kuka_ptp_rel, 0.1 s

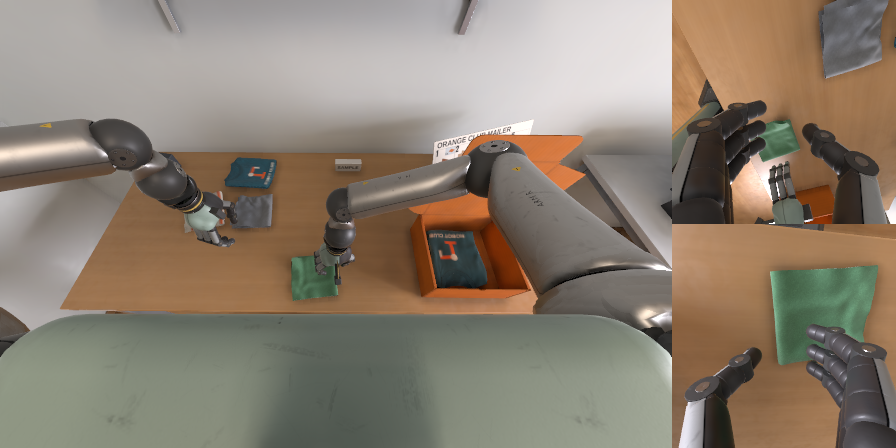R joints 74 12 -110 103 -65 -21 81, 370 11 914, 1 8 -100, -14 99 8, 48, tips 0 -33 145, 23 32 147, 0 32 147, -23 32 147. L joints 110 67 -124 128 -66 -5 -49, 417 303 1071, 9 -8 -99, 95 -29 11, 39, tips 0 29 145, 23 -27 147, 0 -27 147, -23 -27 147. Torso joints 911. Base. Head 0 60. Camera 121 3 1620, 49 0 -87, 0 -100 0

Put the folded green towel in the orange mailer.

R: PTP_REL {A1 -1.32, A2 0.19, A3 0.06, A4 -0.61, A5 1.16, A6 -1.27, A7 1.71}
R: GRIP(49.1)
L: PTP_REL {A1 0.33, A2 2.09, A3 -0.03, A4 -0.55, A5 -0.49, A6 0.54, A7 -3.09}
L: GRIP(39.0)
